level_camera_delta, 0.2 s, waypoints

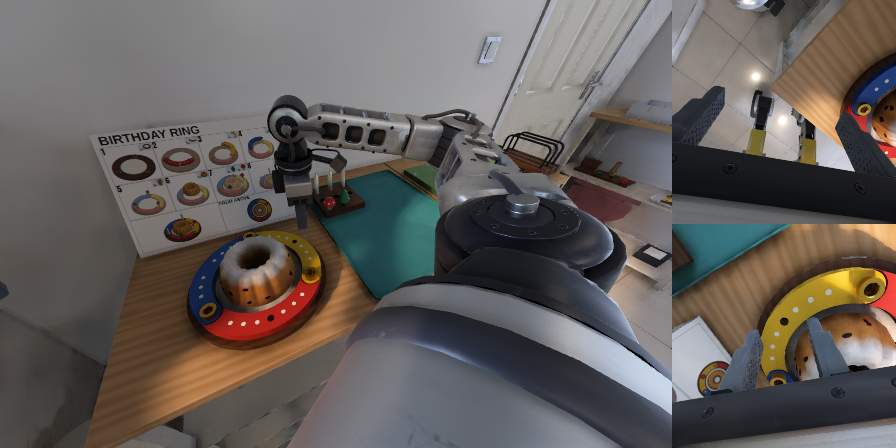R -80 313 403, -2 100 7, 23 7 -97, 45. L -399 203 88, 0 100 0, 58 0 81, 110. Base. Head -54 40. Camera 438, 0 64 77, 100 0 0

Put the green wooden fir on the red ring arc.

R525501545498500499500 L500500500 B500500500
